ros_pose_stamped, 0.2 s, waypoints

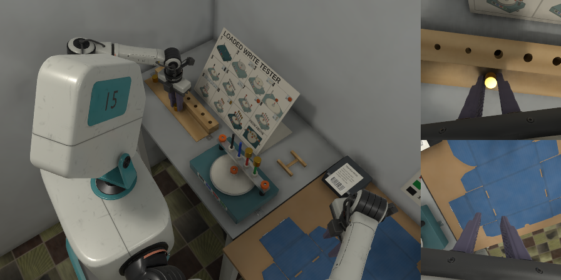R 497 -349 1040, 1 1 -100, -43 -90 -1, 40. L 444 434 848, 0 0 -100, 33 -94 0, 24. Base. Camera 41 -422 1997, 31 46 -83, 85 -53 2
right_pose: {position: {x: 0.4970, y: -0.3489, z: 1.0402}, orientation: {x: -0.975, y: 0.223, z: -0.002, w: 0.005}}
right_gripper: {position: 0.0397}
left_pose: {position: {x: 0.4443, y: 0.4336, z: 0.8476}, orientation: {x: 0.985, y: 0.170, z: 0.001, w: 0.002}}
left_gripper: {position: 0.0242}
base: {forward: 0.0000, left: 0.0000, turn_left: 0.000}

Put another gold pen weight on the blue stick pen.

left_pose: {position: {x: 0.4443, y: 0.4338, z: 0.8501}, orientation: {x: 0.985, y: 0.170, z: 0.001, w: 0.002}}
left_gripper: {position: 0.0000}
